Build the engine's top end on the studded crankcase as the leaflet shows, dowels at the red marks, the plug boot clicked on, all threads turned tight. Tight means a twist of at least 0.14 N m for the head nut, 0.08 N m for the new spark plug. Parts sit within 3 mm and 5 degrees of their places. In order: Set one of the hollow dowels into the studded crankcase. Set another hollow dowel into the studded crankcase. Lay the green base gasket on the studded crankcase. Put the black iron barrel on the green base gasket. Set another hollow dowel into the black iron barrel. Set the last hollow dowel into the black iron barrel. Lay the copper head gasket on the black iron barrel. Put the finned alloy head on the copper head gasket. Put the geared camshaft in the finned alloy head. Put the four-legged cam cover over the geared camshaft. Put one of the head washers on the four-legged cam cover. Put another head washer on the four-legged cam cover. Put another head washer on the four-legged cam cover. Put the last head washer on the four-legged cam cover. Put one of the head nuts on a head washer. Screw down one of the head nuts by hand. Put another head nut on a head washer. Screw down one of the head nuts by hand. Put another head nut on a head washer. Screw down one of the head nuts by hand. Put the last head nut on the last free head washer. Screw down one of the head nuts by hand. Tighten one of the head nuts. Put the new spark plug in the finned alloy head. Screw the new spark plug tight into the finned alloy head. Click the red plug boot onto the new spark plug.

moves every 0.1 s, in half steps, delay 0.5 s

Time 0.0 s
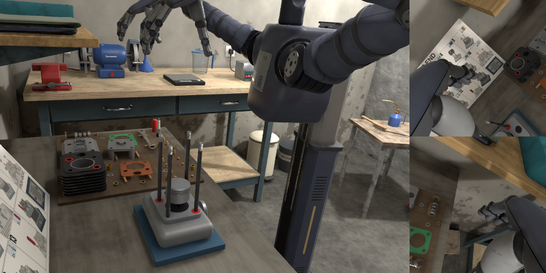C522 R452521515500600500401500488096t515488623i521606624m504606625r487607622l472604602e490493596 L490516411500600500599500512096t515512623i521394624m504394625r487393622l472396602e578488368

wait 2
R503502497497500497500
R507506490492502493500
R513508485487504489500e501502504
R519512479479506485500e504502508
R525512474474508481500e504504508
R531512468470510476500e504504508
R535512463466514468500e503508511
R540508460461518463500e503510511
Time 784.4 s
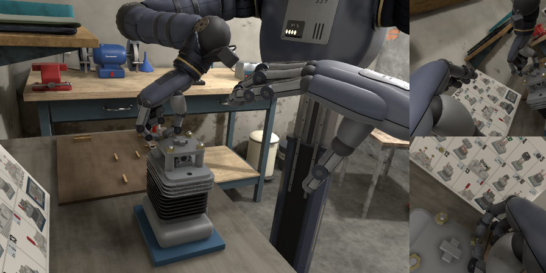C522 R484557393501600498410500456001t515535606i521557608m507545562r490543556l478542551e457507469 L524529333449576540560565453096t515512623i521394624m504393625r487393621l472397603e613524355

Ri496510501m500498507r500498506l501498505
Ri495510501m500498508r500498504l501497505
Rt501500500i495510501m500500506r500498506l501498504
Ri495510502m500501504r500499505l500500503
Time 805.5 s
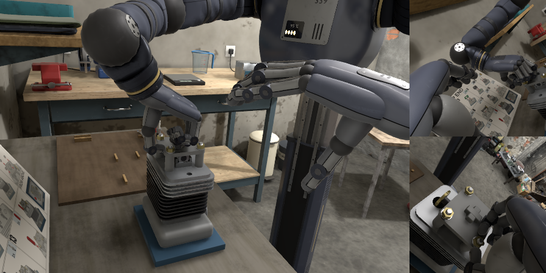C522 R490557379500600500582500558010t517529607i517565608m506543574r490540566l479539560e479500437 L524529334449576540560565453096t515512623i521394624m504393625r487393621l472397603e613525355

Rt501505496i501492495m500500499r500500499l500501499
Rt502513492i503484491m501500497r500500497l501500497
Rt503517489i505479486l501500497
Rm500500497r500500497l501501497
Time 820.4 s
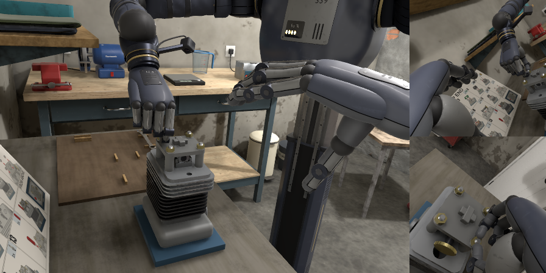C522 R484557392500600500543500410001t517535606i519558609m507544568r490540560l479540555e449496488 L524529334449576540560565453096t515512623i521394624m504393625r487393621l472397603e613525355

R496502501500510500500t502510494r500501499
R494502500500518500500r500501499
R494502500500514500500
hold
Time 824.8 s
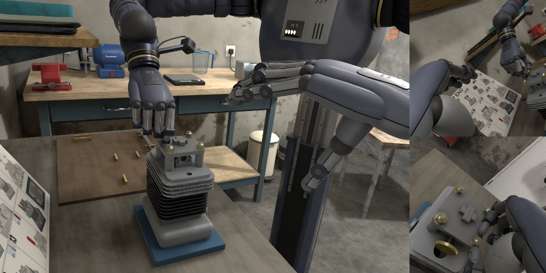C522 R484557392500600500542500409008t518531606i518563608m506543574r490541566l479539559e449495488 L524529334449576540560565453096t515512623i521394624m504393625r487393621l472397603e613524355

Rt500501499i500497498
Rt501508495i502490494m500500498r500500498l500500499
Rt502515491i504483490m500500497r500500497l500500497
Rt502518489i504481487m500500497
R499500502i504481488m500500497r500500497l501500497
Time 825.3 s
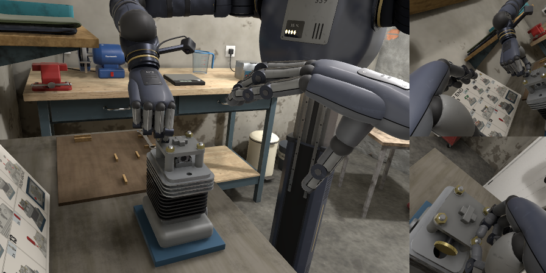C522 R484557392500600500542500409002t518534607i518559608m506543574r490541566l479539559e449495488 L524529334449576540560565453096t515512623i521394624m504393625r487393621l472397603e613524355

R497500501500508500500t502519489m500500497r500500497
R497502501500520500500t502518489m500500497l501501498
R496502501500526500500t502517490i503482489m500500497r500500497l500500498
R493502502500528500500t502516490i503483489m500500497l500500498
R494502500500520500500t503515491i503484490m500500497r500501497l500500498
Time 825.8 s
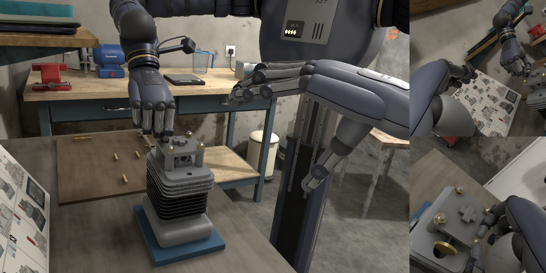C522 R484557392500600500542500409001t518534606i518558608m506544571r490541563l479539557e449495488 L524529333449576540560565453096t515512623i521394624m504393625r487393621l472397603e613524355

Rm500500497r500501497l500501498
Rt503514492i503485491
R496502501i503486491m500501498r499501498l500501499
Rt502513493i503486492l500501499
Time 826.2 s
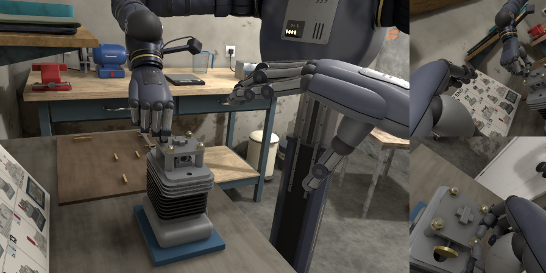C522 R484557392500600500531500405001t517535606i519558608m506544568r490541561l479540554e449495488 L524529334449576540560565453096t515512623i521394624m504393625r487393621l472397603e613524355

R496502501500508500500r500501499
R495502503500518500500e500496500
R495502503500516500500
Ri503487492r500501500l500501500
hold
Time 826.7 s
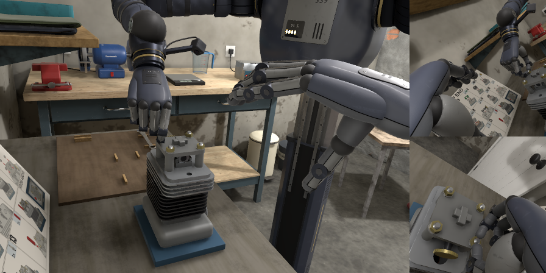C522 R483557392500600500523500403002t517534606i518558608m506544564r490542557l479540551e449495489 L524529334449576540560565453096t515512623i521394624m504393625r487393621l472397603e613524355

hold
R495502503500512500500t503512493
R495502503500522500500
R495502503500516500500
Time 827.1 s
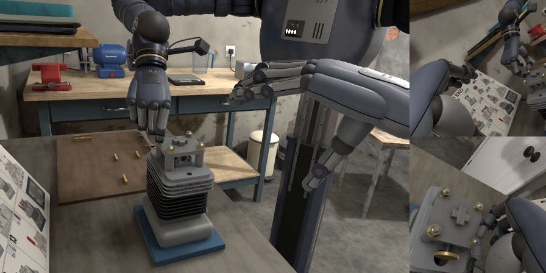C522 R483557392500600500515500401002t517534606i518558608m506545563r490542556l478541551e448495489 L524529333449576540560565453096t515512623i521394624m504393625r487393621l472397603e613524355

R497502501
hold
hold
Rt500507497i501493497
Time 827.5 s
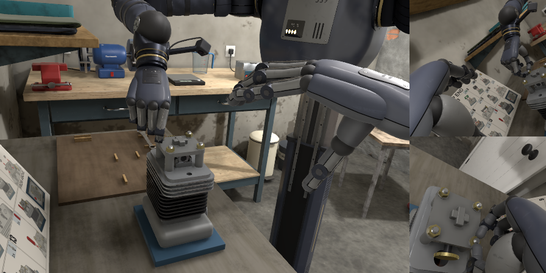C522 R483557392500600499511500401002t517534606i518558608m506545563r490543556l478542551e448495489 L524529333449576540560565453096t515512623i521394624m504393625r487393621l472397603e613524355

Rt500500501i500499500
Rt500498500i500501500
Rt500497500i500503500
Rt500495500i499504500
Rt500495500i499508500m500499503r500499502l500499501
Rt500497500i500505500m500500506r500500504l501497503
Ri500503499m500499507r500499504l500498504
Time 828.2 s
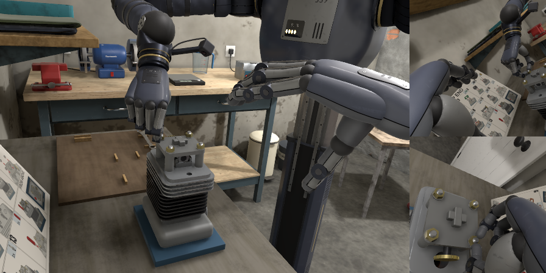C522 R483557392500600499504499400002t518534607i518558608m506545563r490543556l478542551e449496489 L524529334449576540560565453096t515512623i521394624m504393625r487393621l472397603e613524355

Rm500500506r500497504l500500505
Rm500500505r500497504l501499505
Rr500498504l501499504
Rm500500502r500500502
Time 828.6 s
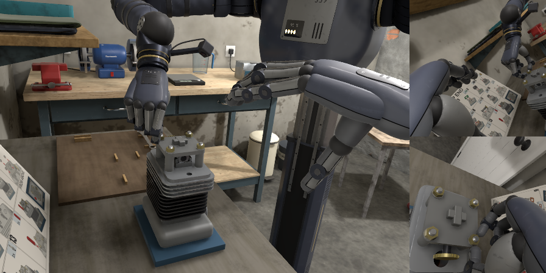C522 R482557392500600500504500400009t518529607i518563609m506544564r490543557l478542551e449496489 L523529334449576540560565453096t515512623i521394624m504393625r487393621l472397603e613524355

Rr500500502l500500501
Rm500500501l500500501
Rr500501501
R502500501502488501500r500501501
